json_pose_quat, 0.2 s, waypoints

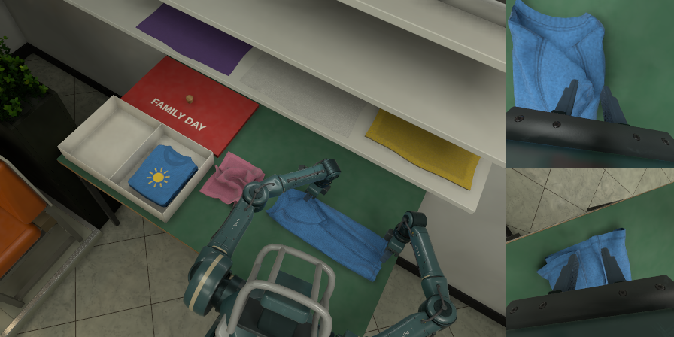R 504 -258 61, -34 2 -94, -93 11 34, 38. L 584 96 57, -10 15 -98, 99 -11 -12, 38. Base. Camera -134 31 1420, 45 20 -87, 50 -87 5
{"right": {"position": [0.504, -0.258, 0.061], "rotation": [0.124, 0.657, -0.734, -0.124], "gripper": 0.038}, "left": {"position": [0.584, 0.096, 0.057], "rotation": [0.090, -0.746, -0.660, -0.012], "gripper": 0.038}, "base": [0.000, 0.000, 0.000]}

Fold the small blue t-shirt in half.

{"right": {"position": [0.520, -0.259, 0.080], "rotation": [0.105, 0.638, -0.757, -0.097]}, "left": {"position": [0.584, 0.094, 0.077], "rotation": [0.051, -0.765, -0.642, -0.012]}}
